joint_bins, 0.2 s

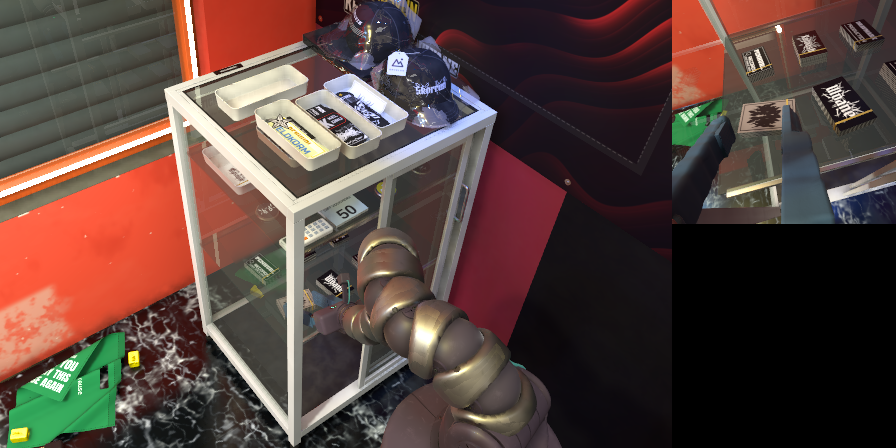R joints -102 32 26 22 145 21 6, 189 649 56, 9 84 -54, 99 -13 -3, 69. Torso joints 113. Camera -498 -210 1417, 47 54 -70, 78 -62 5

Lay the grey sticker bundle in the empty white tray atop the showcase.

115 124 133 127 148 119 116 194 128
